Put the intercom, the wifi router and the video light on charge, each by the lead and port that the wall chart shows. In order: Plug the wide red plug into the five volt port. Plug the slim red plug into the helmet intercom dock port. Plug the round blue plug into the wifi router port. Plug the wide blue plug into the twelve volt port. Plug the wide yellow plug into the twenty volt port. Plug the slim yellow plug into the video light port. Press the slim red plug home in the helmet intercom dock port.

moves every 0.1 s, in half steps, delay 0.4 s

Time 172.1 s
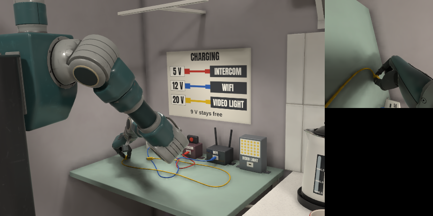C510 R456611587518583553407498535000t515536624i517555626m506545563r490543556l478542551e499567480

Rt501505499i501495499r500500501
Rt500502500i500498500m500500499r500500499l500500499
Rt500499500i500501500r500500499l500501499
Rt500499500
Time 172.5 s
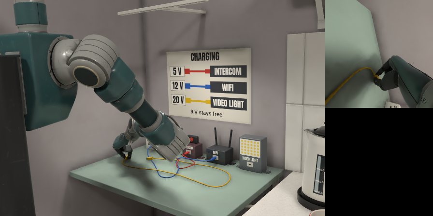C510 R456611587516583554405497532000t515535624i516555626m506544565r490542558l479541552e500567480

Rt500499500i499503500
Rt500499499i499505500
Rt501497499i499510500
Rt501496499i499512500
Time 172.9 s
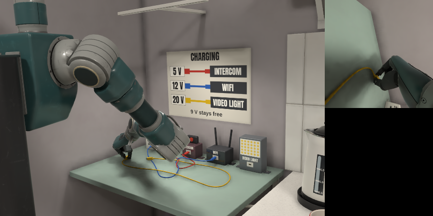C510 R456611587516583554405497532000t515534625i516555626m506544565r490542558l478541552e500567480

Rt500498500m500500502r500500502l500500501
Rt500501500i500501499m500500505r500499505l500498504
Rt500504500i500497499m500500504r500500504l500499503
Rr500501503l501499504
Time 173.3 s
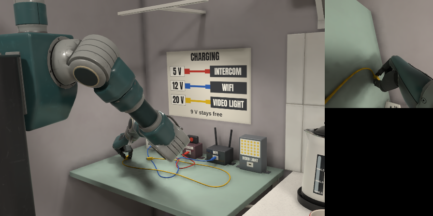C510 R456612587516583554405497532004t515532624i516557627m506544565r490542558l478542552e499567480

Ri500498500m500500502r500500502l501499503
Rm500500502r500500502l501499503
R497494498m500500502l500500502
R498482499m500500502r500499501l500500501
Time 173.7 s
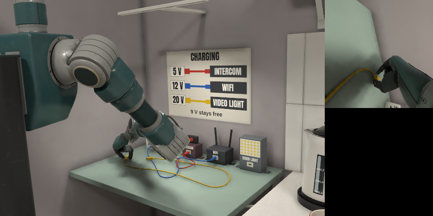C510 R456612587516583553405497532007t515531624i515563626m506544569r490541562l478540555e499567480

R498468499502498501500m500500502r500499501
R506474497508494510500m500500502
R515486495515488518500m500500502r500499501
R520498493518486520500
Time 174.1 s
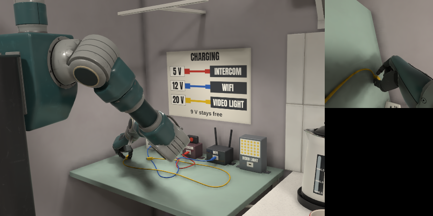C510 R456611587516583553405497532005t515533624i516561626m507544571r490542564l479539559e500567480

R516498496518488517500
R510502494512490514500
R506498497510494511500
R501500498506496506500
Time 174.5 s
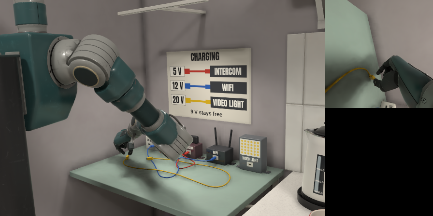C510 R457607587509581558404490528004t515533624i516561626m507544573r490541565l479539559e503566478

hold
hold
hold
R502504497
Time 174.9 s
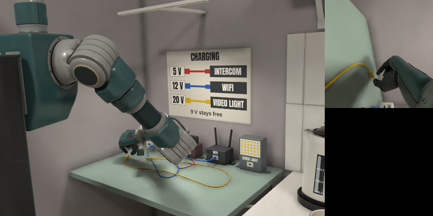C510 R459606586496575566404478519004t515533624i516561626m507544574r490540566l479539559e503568474

R505510496500498500500
R505514496
R501512498
hold
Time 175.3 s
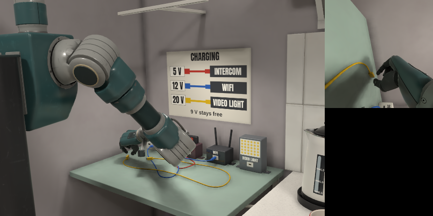C510 R459607587495574567404477518004t515533624i516561626m507544574r490540566l479539559e503568474

hold
hold
hold
hold
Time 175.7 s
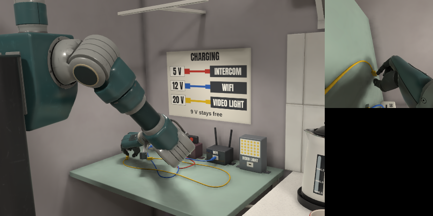C510 R461609586494574567404477517004t515533624i516561626m507544574r490540566l479539559e502568473

R497502498
hold
Ri500499500
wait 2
R496502500499498502500
R495504501
R490502501
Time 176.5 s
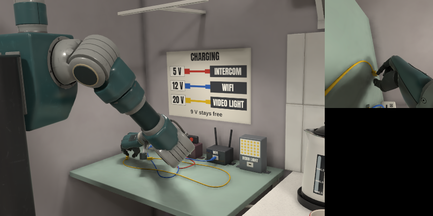C510 R460609586494574567404477518004t515533624i515561626m507544574r490540566l479539559e502569473

R488504500i500500499
R483506502
R483508502
R483508502i500499500
R484510500
